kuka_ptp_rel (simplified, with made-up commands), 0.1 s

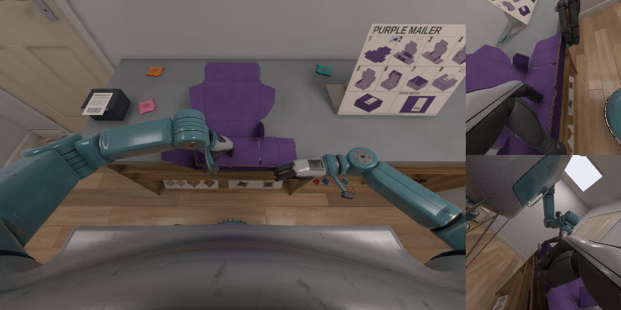R joints 7 55 -27 110 123 -55 -93, 323 -154 784, 1 59 -81, 1 81 59, 0, tips 14 42 123, 22 51 125, 4 49 125. L joints 61 29 -76 121 43 -85 38, 376 50 794, -18 21 -96, -68 68 27, 96, tips 16 7 123, 21 -105 124, 4 -106 126. Torso joints 246. Base. Head 0 63. Camera 155 1 1280, 45 0 -89, 0 -100 0

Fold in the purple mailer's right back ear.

R: PTP_REL {A1 2.46, A2 -0.67, A3 -0.60, A4 -1.36, A5 -0.72, A6 -0.95, A7 1.36}
